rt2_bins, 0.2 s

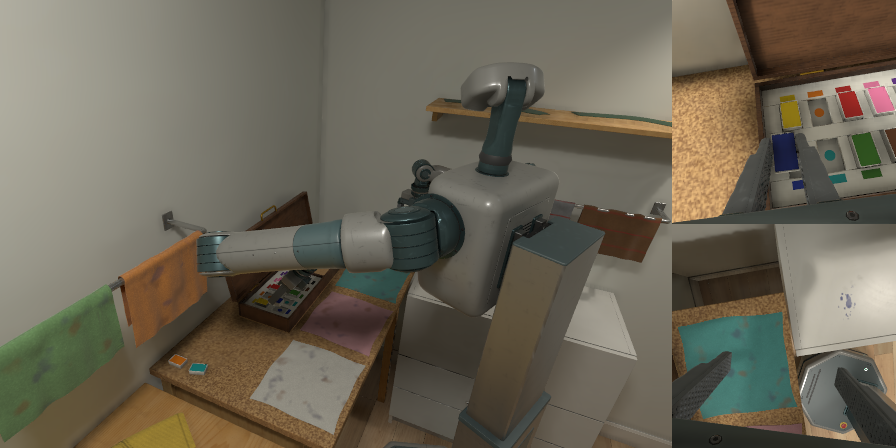R 484 -359 215, 0 0 -100, -99 -14 0, 128. L 591 216 105, 52 24 -82, 42 -91 0, 29. Base. Camera -318 782 910, 66 -60 -44, -65 -75 4

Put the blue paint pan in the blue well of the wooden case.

0 128 128 128 128 128 128 0 128 125 117 128 128 129 202 128 128 128
